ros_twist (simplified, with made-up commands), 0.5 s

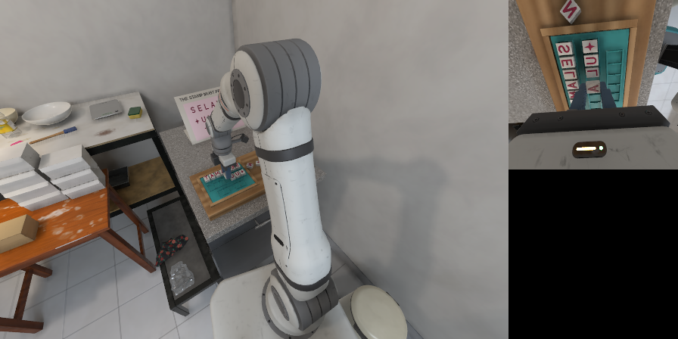R 520 84 89, 0 0 -100, -97 -25 0, 25. Base. Head -17 46. Camera 1 126 637, 66 -20 -72, -29 -96 0

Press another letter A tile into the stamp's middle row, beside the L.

twist: {linear: {x: -0.001, y: 0.003, z: -0.011}, angular: {x: 0.00, y: 0.00, z: -0.01}}
gripper: {position: 0.000}
cmd_vel: {linear: {x: 0.000, y: 0.000}, angular: {z: 0.000}}
head: {pan: 0.00, tilt: 0.00}
